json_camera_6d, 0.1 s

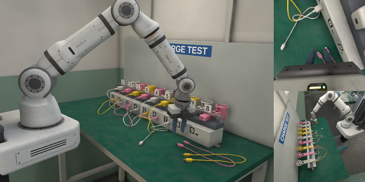R 186 173 1037, -6 92 39, 96 -5 26, 30. Base. Camera 472, 2 -97 -23
{"arm": {"position": [0.186, 0.173, 1.037], "rotation": [-0.255, -0.394, 0.883, 0.965, -0.046, 0.258], "gripper": 0.030}, "base": [0.000, 0.000, 0.000]}

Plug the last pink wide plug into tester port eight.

{"arm": {"position": [0.194, 0.183, 1.011], "rotation": [-0.477, -0.378, 0.793, 0.873, -0.101, 0.477], "gripper": 0.030}, "base": [0.000, 0.000, 0.000]}
